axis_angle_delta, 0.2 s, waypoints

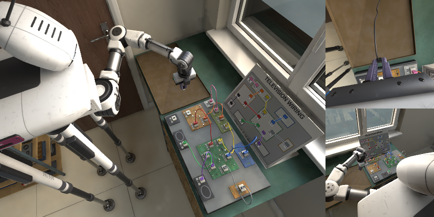R 651 62 136, 0 13 -99, 100 -2 0, 14. Base. Camera 377 -591 1006, 11 54 -83, 93 -36 -11

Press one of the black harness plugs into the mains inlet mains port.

position: -2.7 -3.4 -0.1; rotation: 1.00 0.00 0.05 9.4; gripper: 0.0
base: 0.0 0.0 0.0
